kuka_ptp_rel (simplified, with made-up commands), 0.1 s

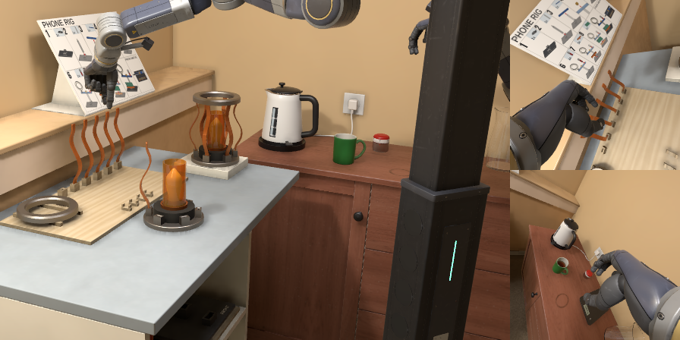R joints 89 45 -57 129 53 -91 9, 404 -336 382, 20 0 -98, 98 0 20, 46, tips 15 16 124, 23 77 125, 6 77 125, -10 41 66, -21 39 59. L joints 29 92 122 45 -73 -60 -86, 558 593 252, 3 0 -100, -100 -3 -3, 15, tips 15 -26 124, 16 -68 125, 6 -44 75, -10 -40 66, -22 -39 60. Torso joints 791. Base. Camera -1107 981 637, 84 -43 -32, -44 -90 4

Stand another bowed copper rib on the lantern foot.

R: GRIP(46.4)
L: PTP_REL {A1 0.64, A2 -0.97, A3 -0.61, A4 -0.83, A5 -0.27, A6 4.39, A7 6.27}
L: GRIP(15.5)
